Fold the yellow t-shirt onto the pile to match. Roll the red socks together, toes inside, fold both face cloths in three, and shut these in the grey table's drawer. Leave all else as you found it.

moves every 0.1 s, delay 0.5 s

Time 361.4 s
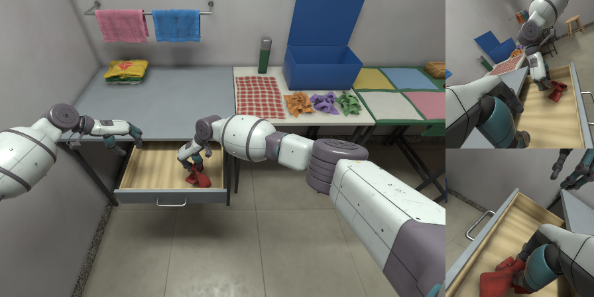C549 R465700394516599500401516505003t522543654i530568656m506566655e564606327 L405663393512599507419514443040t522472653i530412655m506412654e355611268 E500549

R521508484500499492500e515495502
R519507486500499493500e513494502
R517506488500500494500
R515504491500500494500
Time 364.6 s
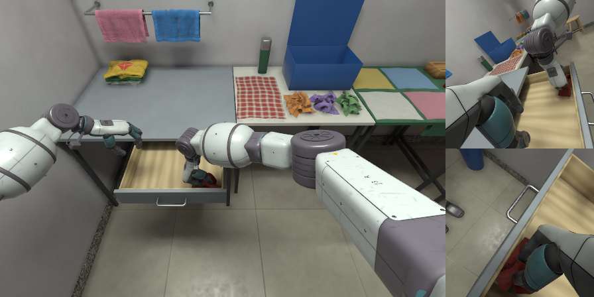C549 R479709380561579503421561497003t522543654i530567656m506566655e553602330 L405663393511599508419514443040t522472653i530412655m506412654e355611268 E500549

R498500499500500517500t500498500i500500499m500502500
R497500500499500516500i500499500m500499500
R498501500499500515500m500499500
R498501500500500513500t500501500i500501500
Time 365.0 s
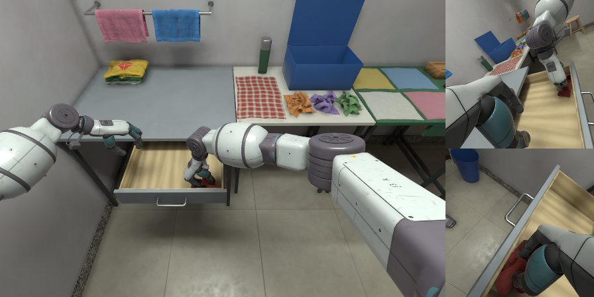C549 R478708380545590502411545496018t522539653i530578655m506578654e565604329 L405663393512599508419514443040t522472653i530412655m506412654e355611267 E500549

R497502499500500512500t500504500i500499500m500499500
R497502500499500511500t500508499i500497499m500498499
R498502500499500509500t501509498i500495499
R499501500500500508500t500506499m500498500
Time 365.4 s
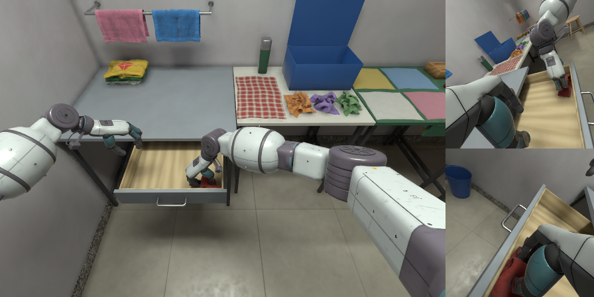C549 R476708380522597501403522496031t521532653i530584654m506584654e575609324 L405663393512599508419514443040t522472653i530412655m506412654e355611267 E500549

R500501500500500507500t500501500i500499500m500499500e505505494
R500501500500500505500t500498501i500501501
R500500501500500503500
Rt500498500
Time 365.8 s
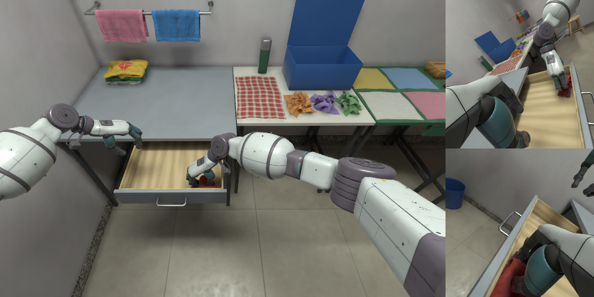C549 R475709380505600500400505496027t522536653i530583654m506583654e580615319 L405663393512599508419514443040t522472653i530412655m506412654e355611267 E500549

Rt500498500m500499500
hold
Ri500501500
hold
